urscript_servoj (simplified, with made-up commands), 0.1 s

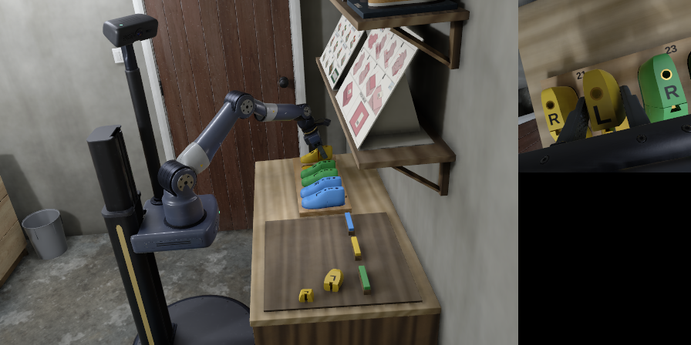R joints -39 64 43 -18 55 47, 636 396 87, 40 0 -91, 0 -100 0, 42. Torso joints 498. Base. Camera 438 -1531 1005, -5 89 -45, 99 0 -10
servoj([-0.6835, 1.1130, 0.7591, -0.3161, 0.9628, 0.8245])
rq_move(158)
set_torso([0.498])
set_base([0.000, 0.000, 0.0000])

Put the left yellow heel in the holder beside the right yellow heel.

servoj([-0.6834, 1.1169, 0.7592, -0.3172, 0.9590, 0.8259])
rq_move(181)
set_base([0.000, 0.000, -0.0001])
